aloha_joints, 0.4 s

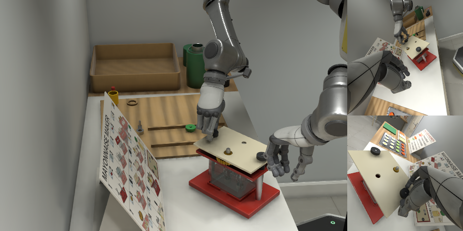R joints 89 42 -103 104 52 -32 57, 663 15 155, 1 1 -100, 67 75 1, 22, tips 15 24 122, 17 78 124, 7 47 80, -11 43 71. L joints 49 64 -28 90 104 -84 -46, 654 359 247, 0 0 -100, -22 98 0, 14, tips 16 -35 134, 25 -66 135, 6 -66 135, -11 -66 131. Torso joints 815. Base. Camera 1283 1121 925, -36 -80 -49, -91 41 0
[0.863, 1.118, -0.492, 1.575, 1.821, -1.459, -0.806, 0.14, 0.016, -0.035, 0.134, 0.025, -0.066, 0.135, 0.006, -0.066, 0.135, -0.011, -0.066, 0.131, 1.558, 0.732, -1.801, 1.817, 0.916, -0.556, 0.998, 0.22, 0.015, 0.024, 0.122, 0.017, 0.078, 0.124, 0.007, 0.047, 0.080, -0.011, 0.043, 0.071, 0.815, 0.000, 0.000, 0.000]

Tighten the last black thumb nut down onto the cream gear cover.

[0.863, 1.118, -0.492, 1.575, 1.821, -1.458, -0.807, 0.14, 0.016, -0.036, 0.134, 0.025, -0.066, 0.135, 0.006, -0.066, 0.135, -0.011, -0.066, 0.131, 1.559, 0.733, -1.800, 1.816, 0.922, -0.553, 0.998, 0.16, 0.016, 0.029, 0.122, 0.018, 0.073, 0.124, 0.007, 0.048, 0.079, -0.011, 0.043, 0.071, 0.815, 0.000, 0.000, 0.000]
